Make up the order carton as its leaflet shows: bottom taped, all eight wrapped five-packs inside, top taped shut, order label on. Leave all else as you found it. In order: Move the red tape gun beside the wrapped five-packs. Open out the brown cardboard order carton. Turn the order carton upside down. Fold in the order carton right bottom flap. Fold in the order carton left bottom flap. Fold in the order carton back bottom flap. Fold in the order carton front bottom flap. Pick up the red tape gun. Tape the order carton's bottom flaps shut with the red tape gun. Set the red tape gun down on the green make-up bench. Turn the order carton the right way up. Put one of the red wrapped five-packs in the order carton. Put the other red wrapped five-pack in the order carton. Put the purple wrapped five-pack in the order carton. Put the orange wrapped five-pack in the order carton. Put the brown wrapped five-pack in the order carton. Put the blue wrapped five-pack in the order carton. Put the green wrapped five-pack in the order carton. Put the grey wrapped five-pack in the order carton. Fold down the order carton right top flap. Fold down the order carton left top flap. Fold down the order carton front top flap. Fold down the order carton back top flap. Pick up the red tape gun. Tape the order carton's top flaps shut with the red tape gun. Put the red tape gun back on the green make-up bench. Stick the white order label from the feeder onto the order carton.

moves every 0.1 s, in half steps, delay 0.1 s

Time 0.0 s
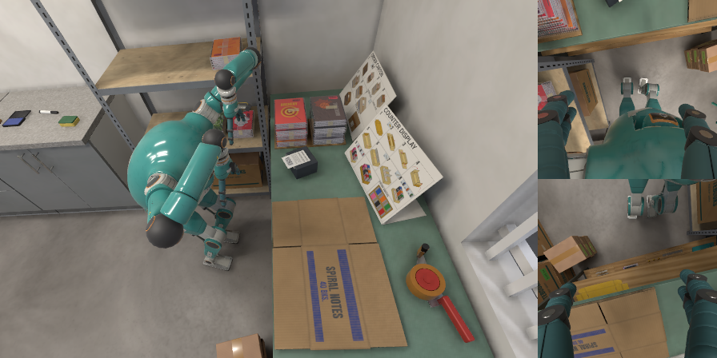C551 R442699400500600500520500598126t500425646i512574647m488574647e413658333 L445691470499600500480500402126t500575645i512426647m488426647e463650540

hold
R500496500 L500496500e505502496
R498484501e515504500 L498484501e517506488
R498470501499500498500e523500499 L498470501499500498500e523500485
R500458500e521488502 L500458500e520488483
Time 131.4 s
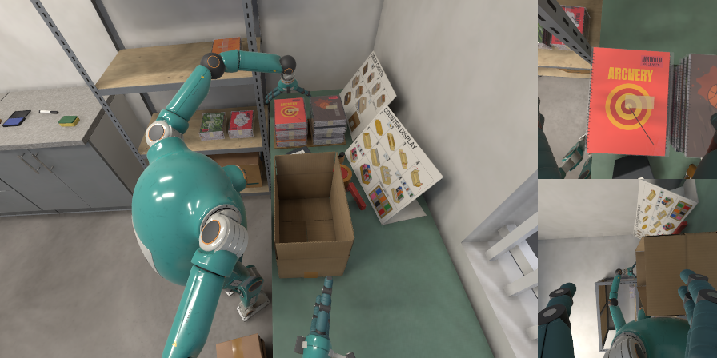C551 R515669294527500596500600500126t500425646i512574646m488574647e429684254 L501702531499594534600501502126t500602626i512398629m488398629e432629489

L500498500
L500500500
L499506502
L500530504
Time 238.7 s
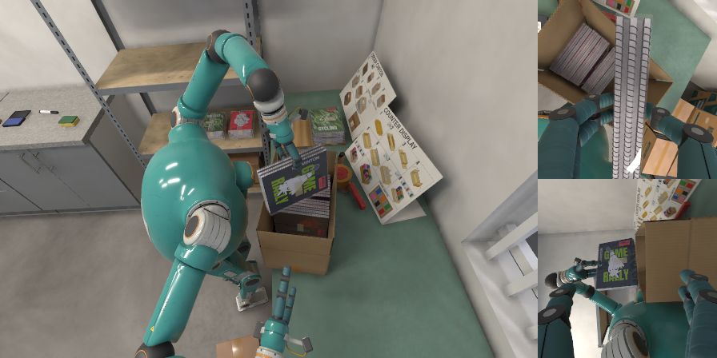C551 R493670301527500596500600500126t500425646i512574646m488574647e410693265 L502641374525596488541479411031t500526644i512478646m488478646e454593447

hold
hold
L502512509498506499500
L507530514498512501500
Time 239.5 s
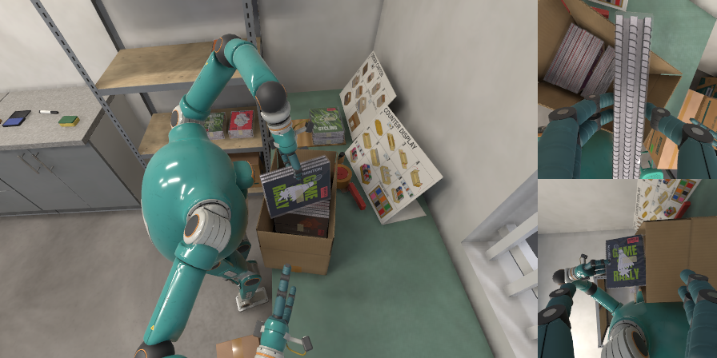C551 R493669301527500596500600500126t500425646i512574646m488574647e410693265 L504652374521597487525482405031t500526644i512478646m488478646e460598449

L501556451526546503500
L501560457526544503500
L501574465525532500500e512534425
L502592469523518498500e508538432
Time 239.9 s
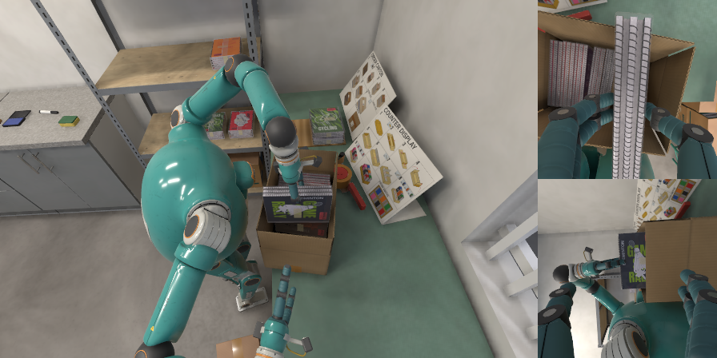C551 R493669301527500596500600500126t500425646i512574646m488574647e410693265 L505666365516599500491501400031t500526644i512478646m488478646e467607433

L498604477521508498500e509542436
L498612485519504497500e511548443
L497606495516502496500e510544455
L499598504513502497500e509542465
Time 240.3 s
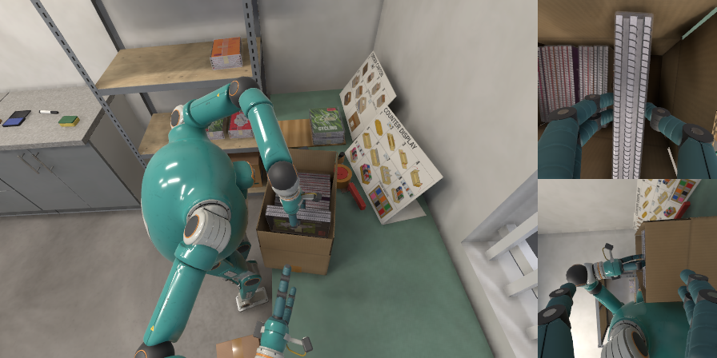C551 R493670301527500596500600500126t500425646i512574646m488574647e410693265 L505689360517597515482518403031t500526644i512478646m488478646e469616419

L500586515507502498500e514534487
L503572519e516526502
L503556519e515522504
L502542515e508514500
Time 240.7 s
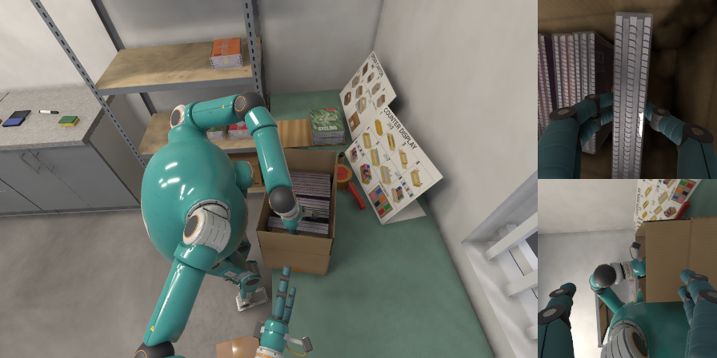C551 R493670301527500596500600500126t500425646i512574646m488574647e410693265 L505709362519596520481524405031t500526644i512478646m488478646e472624416

L500524508
L499512502
L500502500502500501500
hold
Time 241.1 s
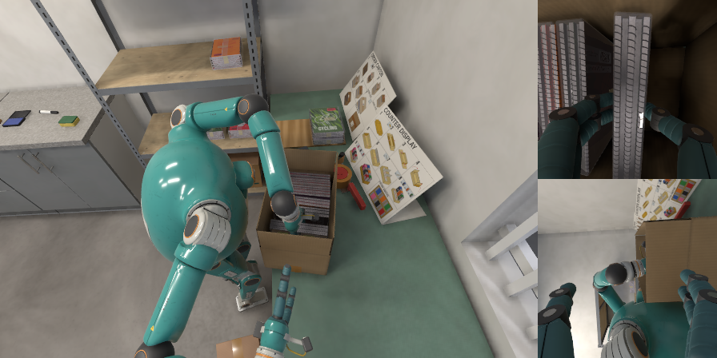C551 R493669301527500596500600500126t500425646i512574646m488574647e410693265 L506716364519596520481523405031t500526644i512478646m488479646e474627416

hold
hold
L498504501t500487496i500511497m500512496
L498506501t500498500i500502500m500502500
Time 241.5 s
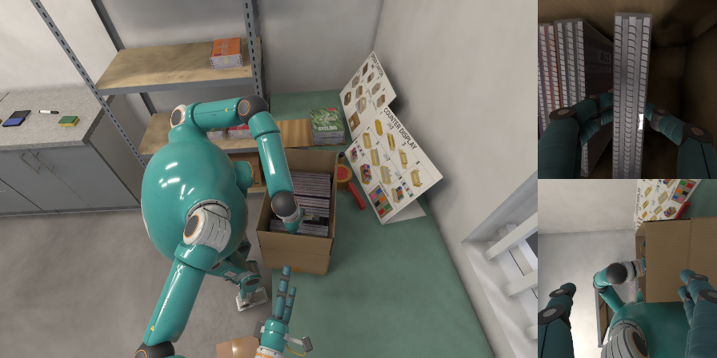C551 R493670301527500596500600500126t500425646i512574646m488574647e410693265 L506716364519596520481524405031t500526644i512478646m488479646e474627416

L497504503506500500500t500501500i500499500m500499500
L498500506511500499500t500502500i500497500m500497500
L500496506515500498500t500503500i500496500m500496500
L501492511518500496500t500505500i500493500m500493500
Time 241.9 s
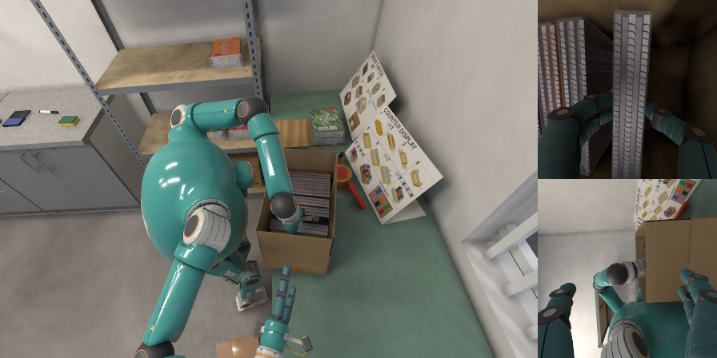C551 R493670301527500596500600500126t500425646i512574646m488574647e410693265 L506716365519595524481527406035t500528645i512476647m488477647e473628414

L504490518519500497500t500505501m500493500
L506486524518500496500t500503501
L504484522t500500501
L504484518m500497500
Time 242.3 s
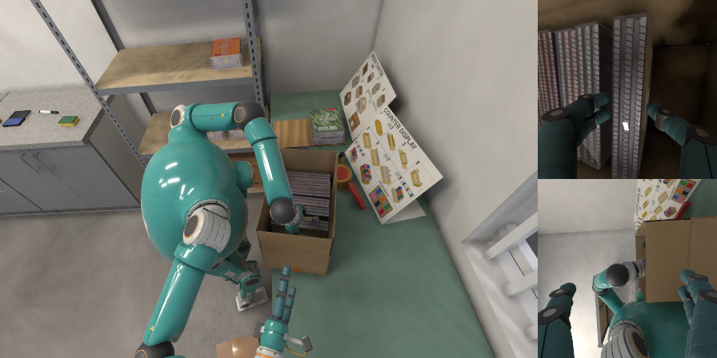C551 R493670301527500596500600500126t500425646i512574646m488574647e410693265 L506714369522590537482541411047t500533645i512469647m488471646e471627410

L502490509t500499500
L501496504m500496501
Lm500495501
hold
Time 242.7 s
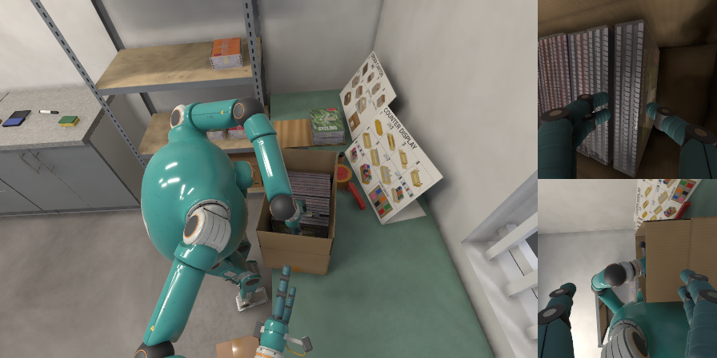C551 R493670301527500596500600500126t500425646i512574646m488574647e410693265 L507712371522590537482541411046t500532646i512469647m488470646e471626412

Lm500499500
Lt500502500i500498500m500499500
L496486493t500510500i500490500m500492500
L492468485t500518500i500481500m500483500
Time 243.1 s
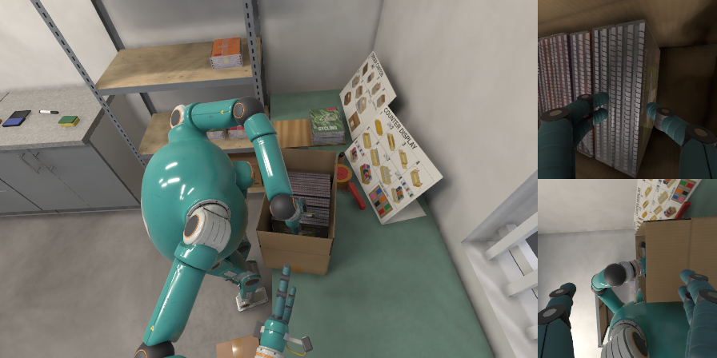C551 R493669301527500596500600500126t500425646i512574646m488574647e410693265 L507712371522590537482541411047t500533646i512469647m488467647e471626412

L492434485501494496500t500524500i500475500m500476500
L496400493500484494500t500524500i500472500m500475500
L500382506498476491500t500528499i500476500m500476500
L508380523499470489500t500528495i500475495m500475495
